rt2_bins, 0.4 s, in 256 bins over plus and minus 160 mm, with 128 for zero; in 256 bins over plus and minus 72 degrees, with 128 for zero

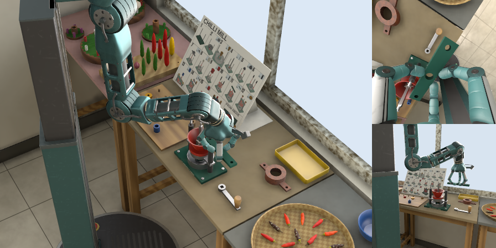R 365 -120 192, 0 -3 -100, -93 -37 1, 28, tips 0 -28 136, 17 10 136, -17 10 135. Base. Camera 38 -1448 1590, 12 72 -68, 99 -17 0

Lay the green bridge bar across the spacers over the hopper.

0 118 183 145 128 128 130 232 128 128 128 128 128 128 128 128 128 128 128 128
